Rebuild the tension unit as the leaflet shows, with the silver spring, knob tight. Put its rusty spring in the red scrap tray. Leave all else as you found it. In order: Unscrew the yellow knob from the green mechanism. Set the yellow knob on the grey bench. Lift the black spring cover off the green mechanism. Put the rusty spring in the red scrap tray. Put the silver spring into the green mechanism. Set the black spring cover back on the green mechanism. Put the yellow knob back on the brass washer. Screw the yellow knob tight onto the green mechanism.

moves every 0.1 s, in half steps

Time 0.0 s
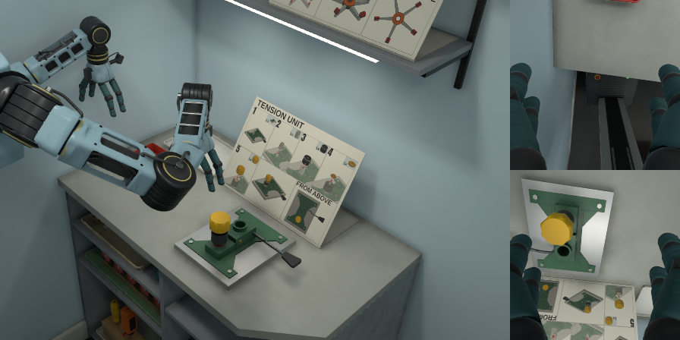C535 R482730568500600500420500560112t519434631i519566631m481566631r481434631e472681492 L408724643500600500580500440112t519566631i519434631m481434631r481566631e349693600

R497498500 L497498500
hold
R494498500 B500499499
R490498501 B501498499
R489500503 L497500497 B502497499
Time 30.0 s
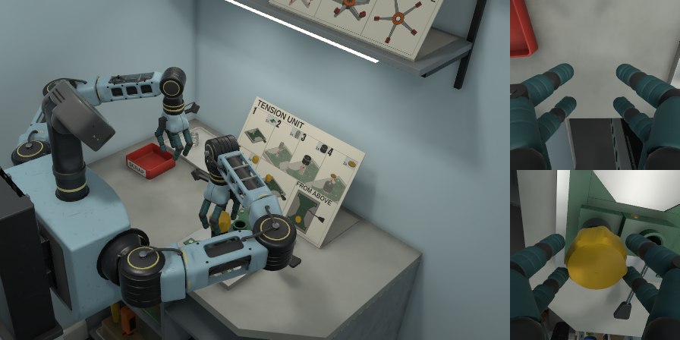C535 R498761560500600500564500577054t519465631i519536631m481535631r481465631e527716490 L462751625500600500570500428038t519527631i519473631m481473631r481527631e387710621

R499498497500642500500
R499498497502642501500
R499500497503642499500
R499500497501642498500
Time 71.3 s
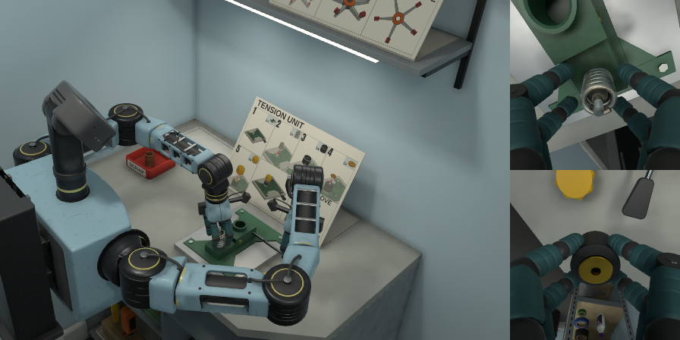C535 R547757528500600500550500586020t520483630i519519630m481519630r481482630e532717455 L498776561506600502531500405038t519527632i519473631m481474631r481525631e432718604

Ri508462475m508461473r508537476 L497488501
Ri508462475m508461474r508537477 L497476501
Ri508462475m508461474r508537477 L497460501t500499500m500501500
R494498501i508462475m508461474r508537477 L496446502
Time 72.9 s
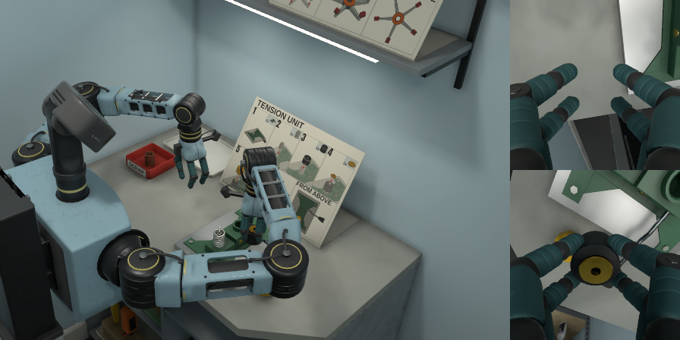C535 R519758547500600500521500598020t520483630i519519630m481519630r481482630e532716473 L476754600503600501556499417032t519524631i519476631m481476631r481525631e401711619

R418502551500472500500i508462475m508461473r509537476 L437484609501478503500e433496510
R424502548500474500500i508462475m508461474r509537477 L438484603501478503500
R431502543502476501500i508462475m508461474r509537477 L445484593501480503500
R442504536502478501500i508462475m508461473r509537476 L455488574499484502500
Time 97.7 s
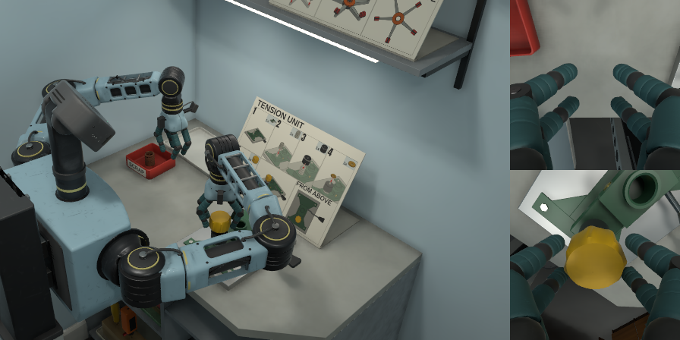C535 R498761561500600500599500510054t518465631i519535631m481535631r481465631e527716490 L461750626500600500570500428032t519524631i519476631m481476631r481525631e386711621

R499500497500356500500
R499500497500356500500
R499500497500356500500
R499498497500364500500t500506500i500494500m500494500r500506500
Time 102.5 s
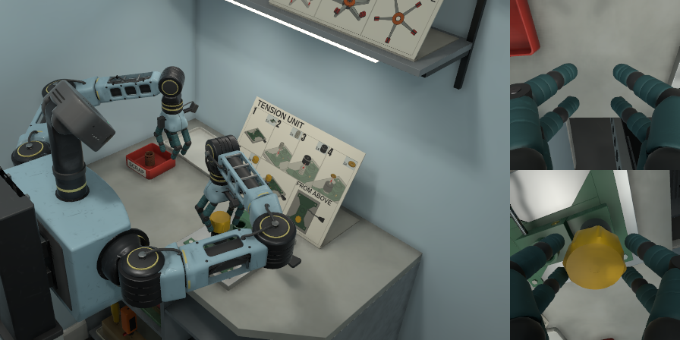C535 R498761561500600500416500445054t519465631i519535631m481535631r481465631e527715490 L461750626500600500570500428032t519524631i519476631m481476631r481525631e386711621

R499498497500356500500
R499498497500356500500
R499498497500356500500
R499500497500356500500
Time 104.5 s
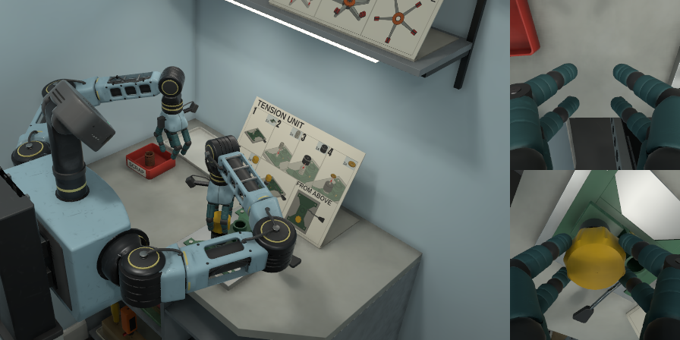C535 R498761561500600501514499599041t519472631i519529631m481529631r481470631e527717490 L461750626500600500570500428032t519524631i519476631m481476631r481525631e386711621

hold
Rt500506499i500491499m500491499r500508499
Rt500518495i500473492m500473492r500524493
R500500500500508500500t500528488i500459481m500459481r500538482
R498500499500548500500t500523492i500466486m500466486r500532487e499492502
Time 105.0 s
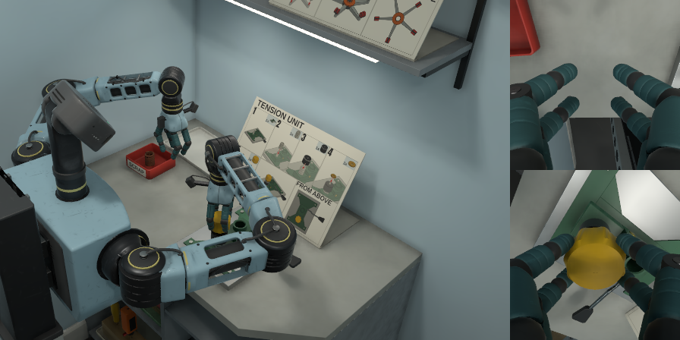C535 R498761561500600500514500599036t519474631i519526631m481526631r481474631e527717490 L461750626500600500570500428032t519524631i519476631m481476631r481525631e386711621

R499498497500596500500t500517495i500475491m500475491r500524491
R499498497500628500500i500475491m500474491r500524491
R499498497500642500500t499518494i500474490m500473490r500525490
R499498497500644500500i500472490m500472490r500527490
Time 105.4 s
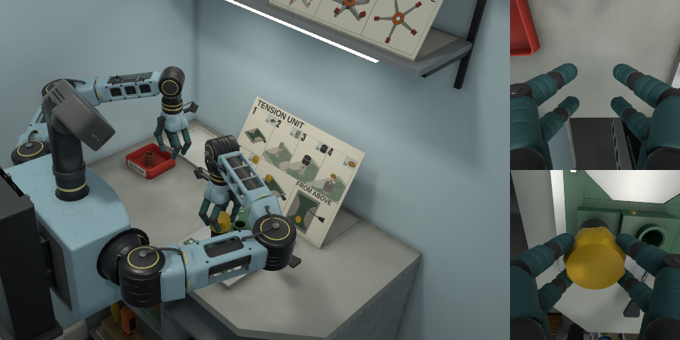C535 R498761561500600500573500569036t519474631i519526631m481526631r481474631e527716490 L461750626500600500570500428032t519524631i519476631m481476631r481525631e386711621

R499498497502644501500t499518494i500474490m500473490r500526490
R499498497502644501500i500474491m500474491r500525491
R499498497502644501500t499517495i500475491r500524491
R499498497500646500500
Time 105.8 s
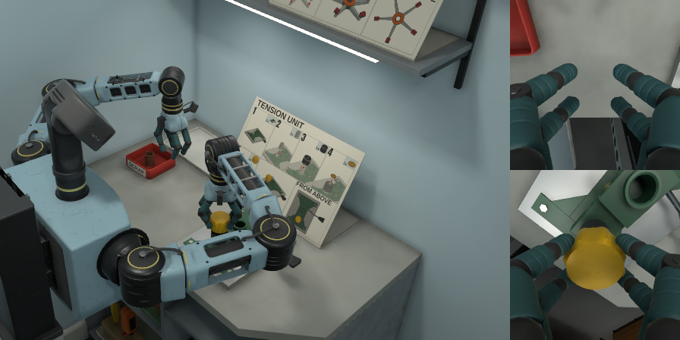C535 R498761561500600500599500487036t519474631i519526631m481526631r481474631e527716490 L461750626500600500570500428032t519524631i519476631m481476631r481525631e386711621

R499498497500646500500m500475491
R499498497500644500500
R499498497500644500500i500476492
R499498497500644500500
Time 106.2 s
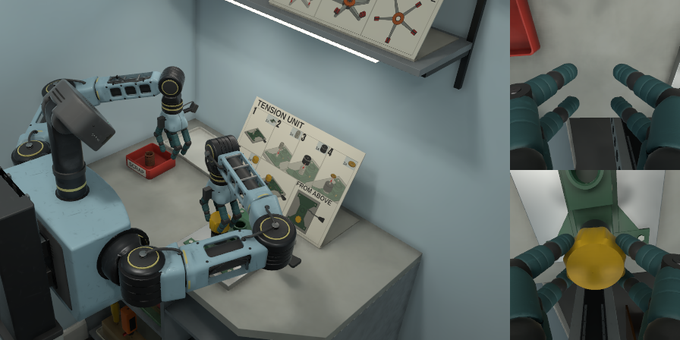C535 R498761561500600500553500415036t519474631i519526631m481526631r481474631e527716490 L461750626500600500570500428032t519524631i519476631m481476631r481525631e386711621

R499498497500644500500
R499498497501644498500e500494500
R499498497501646498500
R499500497501646498500
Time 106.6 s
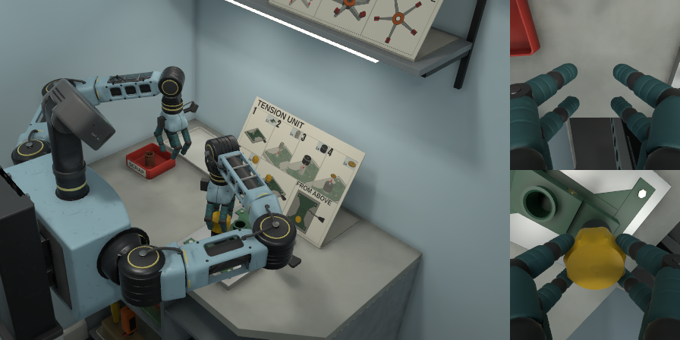C535 R498761561500600500467500405036t519474631i519526631m481526631r481474631e527715490 L461750626500600500570500428032t519524631i519476631m481476631r481525631e386710621

R499500497500646500500
R499498497500644500500
R499498497500644500500e501492496
R499498497500644500500 Le503502499
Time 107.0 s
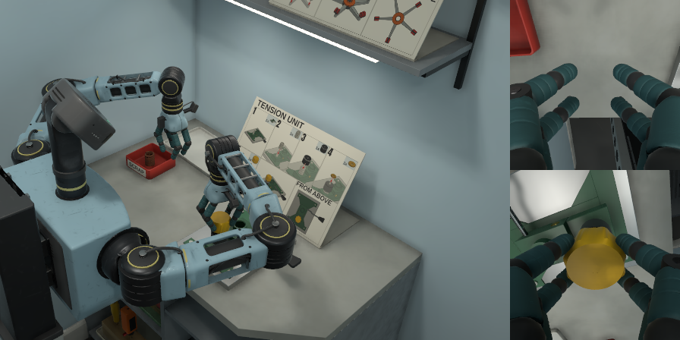C535 R498761561500600500406500466036t519474631i519526631m481526631r481474631e527715490 L461751626500600500570500428032t519524631i519476631m481476631r481525631e386711621

R499498497501644498500
R499498497501644498500
R499500497500638500500t500512496i500481494m500481494r500518494
R499498497500600500500t500504499i500494499m500493499r500506499
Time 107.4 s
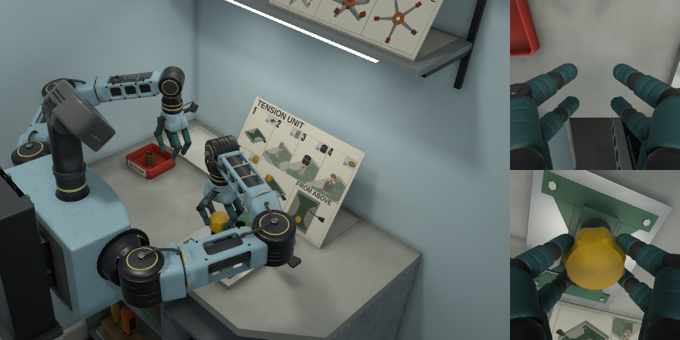C535 R498761561500600500413500550036t519474631i519526631m481526631r481474631e527713490 L461750626500600500570500428032t519524631i519476631m481476631r481525631e386711621

R499498497500554500500t500499500i500501500m500501500r500499500
R499498497500520500500t500497500i500503500m500503500r500497500
R499500497500498500500t500495500i500505500m500505500r500495500
R499500497500454500500t500492500i500508500m500508500r500492500
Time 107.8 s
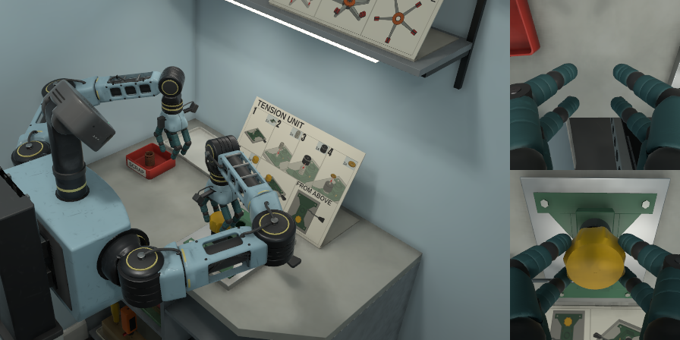C535 R498761561500600500427500569043t519471631i519529631m481529631r481471631e527713490 L461750626500600500570500428032t519524631i519476631m481476631r481525631e386711621

R499500497500406500500i500508500r500493500
R499498497500374500500t499497500i500504500m500504500r500496500
R499498497500362500500
R499498497500360500500
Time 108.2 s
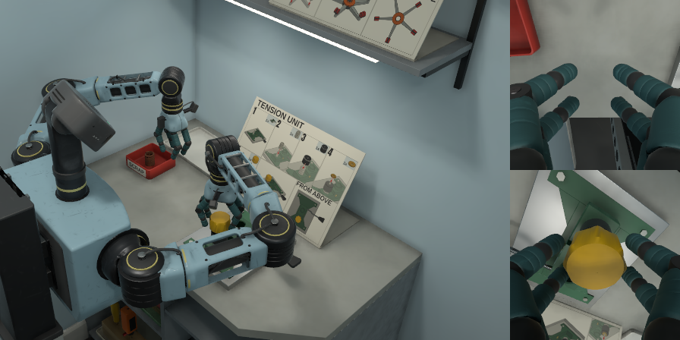C535 R498761561500600500400500510054t518465631i519536631m481535631r481465631e527714490 L461750626500600500570500428032t519524631i519476631m481476631r481525631e386711621

R499500497500358500500
R499500497500358500500
R499500497501358498500
R498498499501358498500
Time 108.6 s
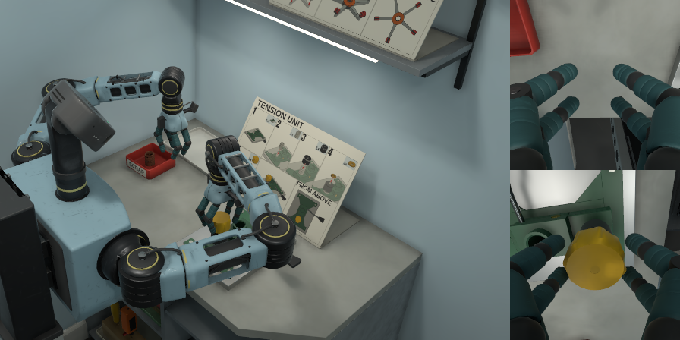C535 R498761560500600500428500430054t518465631i519536631m481535631r481465631e527715490 L461750626500600500570500428032t519524631i519476631m481476631r481525631e386711621

R499498497500358500500
R499500497500358500500
R499500497500360500500
R499500497500360500500
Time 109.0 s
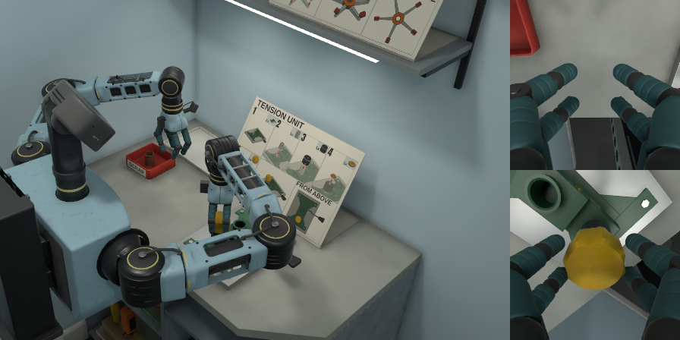C535 R498761561500600500507500400054t518465631i519536631m481535631r481465631e527715490 L461750626500600500570500428032t519524631i519476631m481476631r481525631e386711621

R499498497500358500500
R499498497500358500500
R499498497500358500500
R499500497502358501500
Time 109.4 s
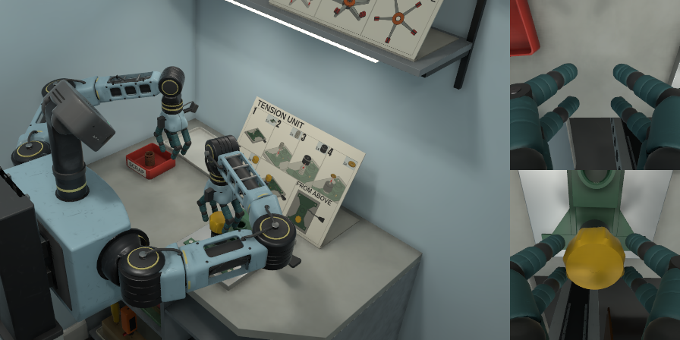C535 R498761560500600500581499441054t518465631i519536631m481535631r481465631e527716490 L461750626500600500570500428032t519524631i519476631m481476631r481525631e386711621

R499500497502358501500
R499500497500358500500
R499498497500360500500
R498498499500360500500
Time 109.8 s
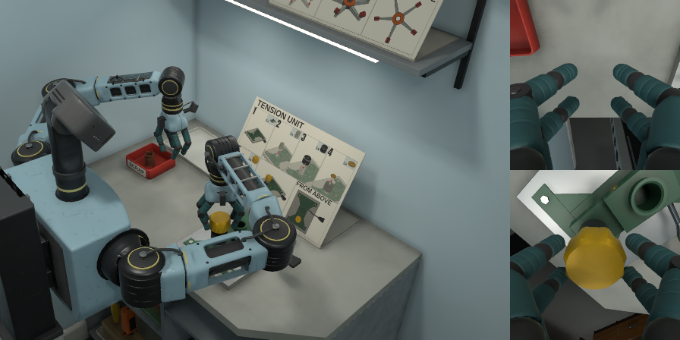C535 R498761560500600500597500524054t518465631i519536631m481535631r481465631e527717490 L461750626500600500570500428032t519524631i519476631m481476631r481525631e386711621

R498498499500360500500
R499500497500358500500
R499500497500358500500
R501500498500358500500
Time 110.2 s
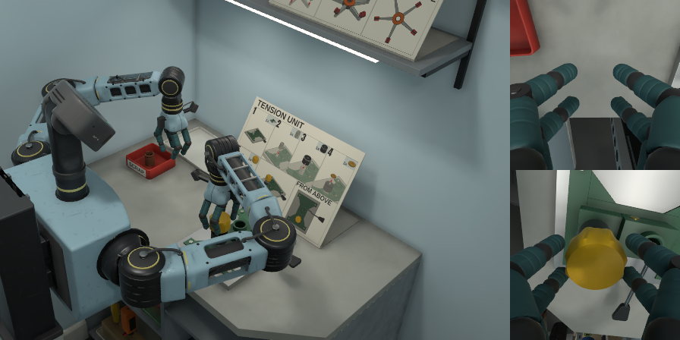C535 R498761561500600500545500589054t518465631i519536631m481535631r481465631e527717490 L461750626500600500570500428032t519524631i519476631m481476631r481525631e386711621

R501498498500366500500t500506500i500494500m500494500r500506500
R499498497500404500500t500512500i500488500m500488500r500512500
R499500497500446500500i500488500
R499500497t500507499i500488498m500488498r500512498
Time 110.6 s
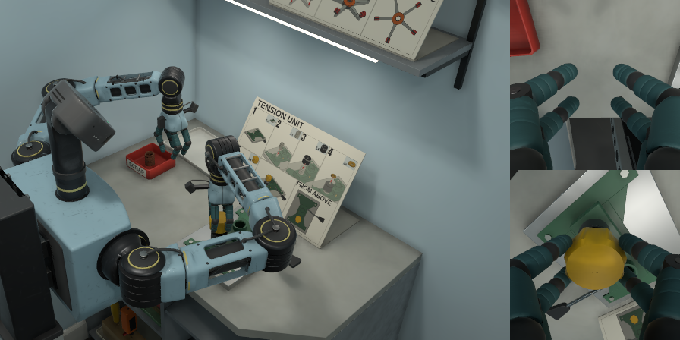C535 R498761561500600500486500599041t518472631i519529631m481529631r481471631e527717490 L461750626500600500570500428032t519524631i519476631m481476631r481525631e386711621

Rt500514495i500477492m500476492r500523492
Rt500523491i500464484m500464484r500536484
Rt500525490i500463482m500462482r500538482
Rt500525490i500461481m500461480r500539480
R499498497500508500500t500526489i500461479m500460479r500540479
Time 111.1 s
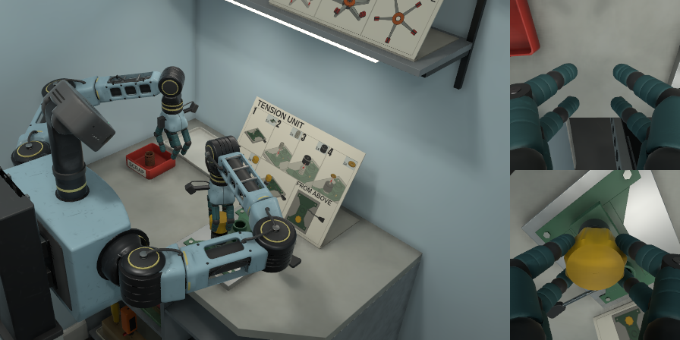C535 R498762561500600500481500598035t519475630i519526631m481526631r481474631e527717490 L461750626500600500570500428032t519524631i519476631m481476631r481525631e386711621

R499498497500548500500
R499498497500592500500
R499498497500624500500
R499498497500636500500e499492502
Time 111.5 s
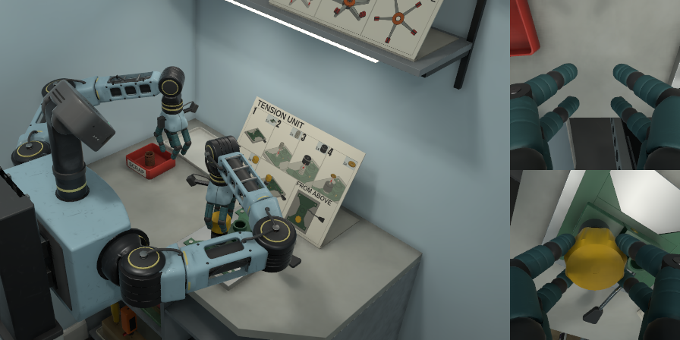C535 R498762561500600500525500597035t519475630i519526630m481526630r481474631e527717490 L461750626500600500570500428032t519524631i519476631m481476631r481525631e386711621

R499498497500638500500
R499498497500640500500
R499498497502640501500
R499498497502640501500
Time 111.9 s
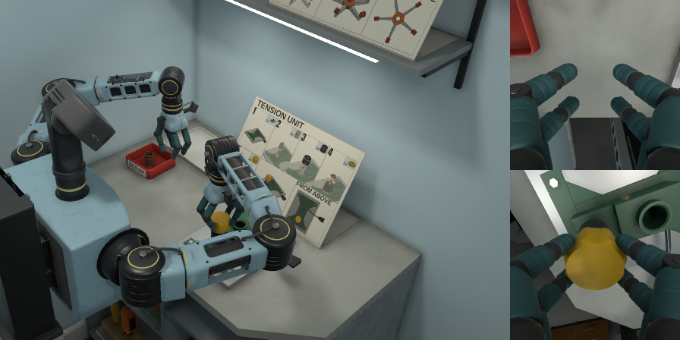C535 R498762561500600500594500535034t519475630i519526630m481526630r481474631e527716490 L461750626500600500570500428032t519524631i519476631m481476631r481525631e386710621

R499498497502640501500
R499498497500640500500
R499498497500640500500
R499498497500640500500
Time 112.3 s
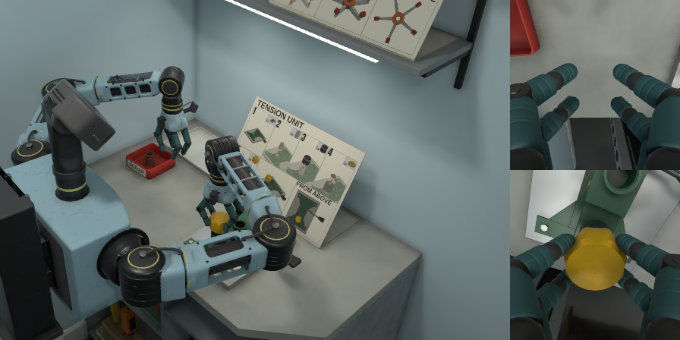C535 R498762561500600500588500452034t519475630i519526630m481526630r481474631e527716490 L461750626500600500570500428032t519524631i519476631m481476631r481525631e386710621

R499498497500640500500
R499498497500638500500
R499498497501638498500
R499498497501640498500e500494500
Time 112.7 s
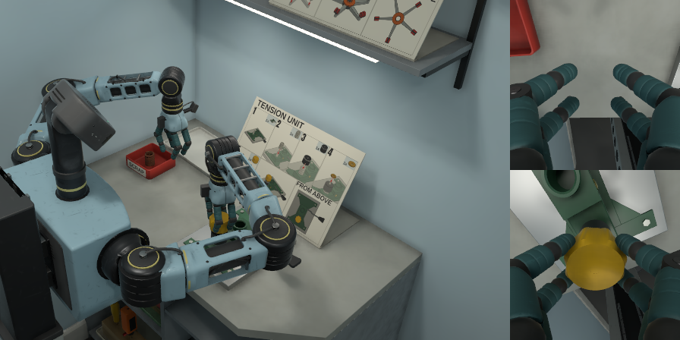C535 R498762561500600500522500402034t519475630i519526630m481526630r481474631e527716490 L461750626500600500570500428032t519524631i519476631m481476631r481525631e386710621

R499498497501640498500
R499498497500640500500
R499498497500640500500
R499498497500640500500
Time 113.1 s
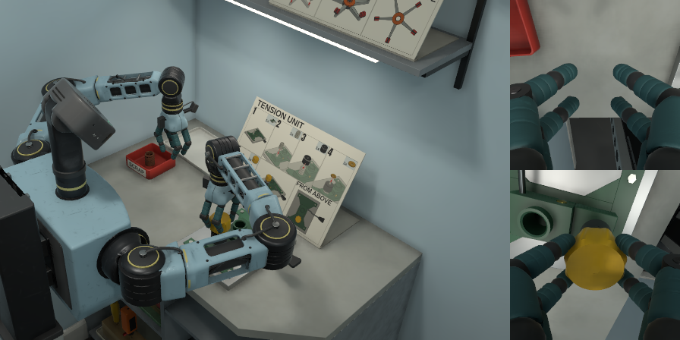C535 R498762561500600500440500420034t519475630i519526630m481526630r481474631e527716490 L461750626500600500570500428032t519524631i519476631m481476631r481525631e386710621

R499498497501640498500t499525490i501461480m501460479r501539479
R499498497501638498500e499492502
R499498497500628500500
R499498497500614500500
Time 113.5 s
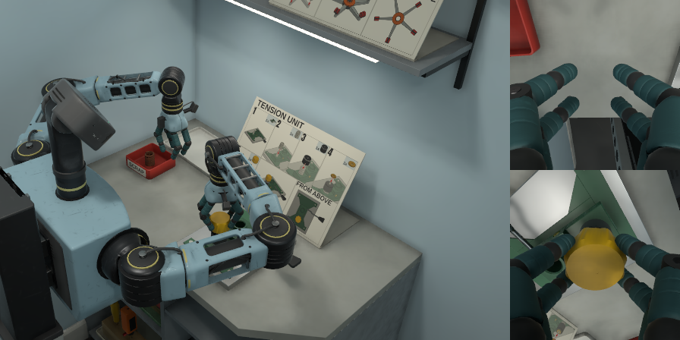C535 R498762561500600500401500488035t519475630i519526630m481526630r481475630e527715490 L461750626500600500570500428032t519524631i519476631m481476631r481525631e386710621

R499498497500598500500
R499498497500582500500i501461480m501460479r501539479
R499498497500564500500i501461480m501460479r501539479
R499498497500548500500i501461480m501460479r501539479
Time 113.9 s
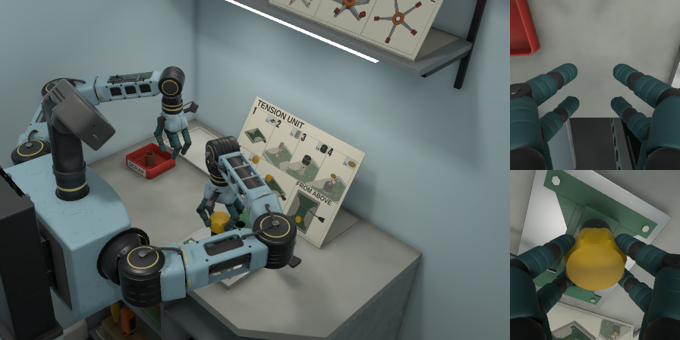C535 R498762561500600500406500533035t519475630i519526630m481526631r481475630e527714490 L461750626500600500570500428032t519524631i519476631m481476631r481525631e386710621

R499498497500530500500i501461480m501460479r501539480
Ri501461480m501460479r501539480
Ri501461480m501460479r501539480
Ri501461480m501460479r501539480
Ri501461480m501460479r501539480
Rt500519494i501469487m501468487r501531487
Rt500507498i500489497m500488497r500511497
Rt500499500i500501500m500501500r500499500
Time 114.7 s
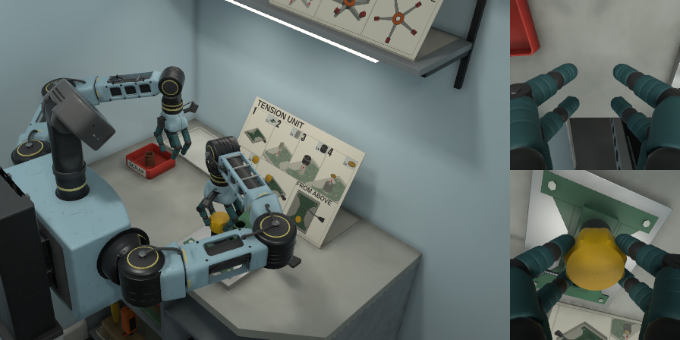C535 R498762561500600500408500540035t519474630i519526630m481527631r481474630e527714490 L461750626500600500570500428032t519524631i519476631m481476631r481525631e386710621

Rt500497500i500503500m500503500r500497500
Rt500496500i500505500m500505500r500495500
Rt500494501i500506500m500505500r500494500
Ri500506500r500493500
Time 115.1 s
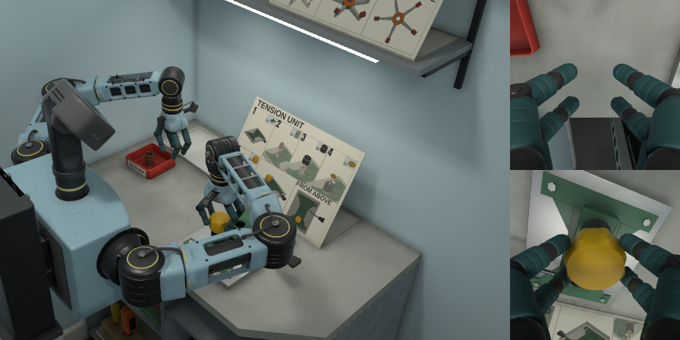C535 R498762560500600500409500542045t519470630i519531631m481531631r481470631e527714490 L461750626500600500570500428032t519524631i519476631m481476631r481525631e386710621

Ri500503500r500496500
R498498499t500494500i500506500m500506500r500494500
R498492499t500490500i500509500m500510500r500491500
R499484497
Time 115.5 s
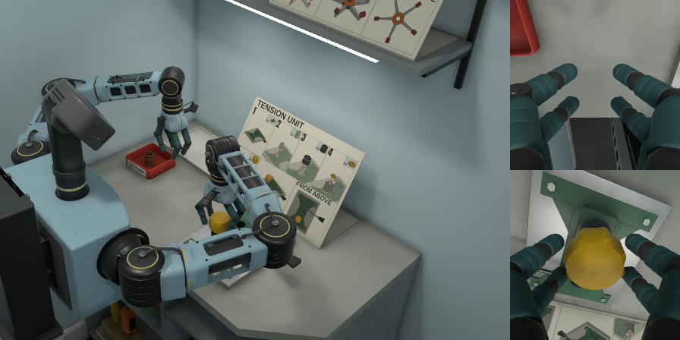C535 R498761561500600500409500542058t519462631i519537631m481537631r481463631e527714490 L461750626500600500570500428032t519524631i519476631m481476631r481525631e386710621

R499470497
R499456497
R502444494
R508440488
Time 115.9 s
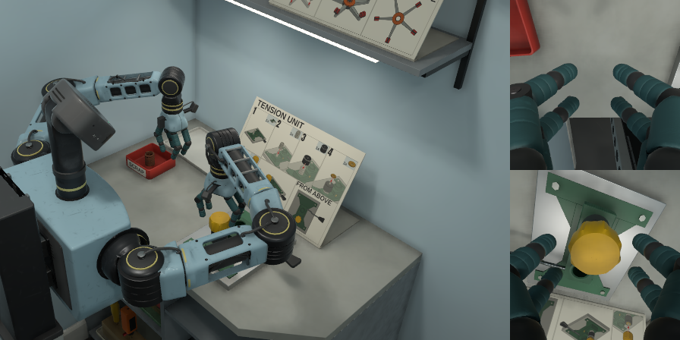C535 R498755560500600500409500542069t519457631i519542631m481543631r481458631e527711490 L461750626500600500570500428032t519524631i519476631m481476631r481525631e386710621

R521444476
R538452461
R558464442
R570474431e519482421
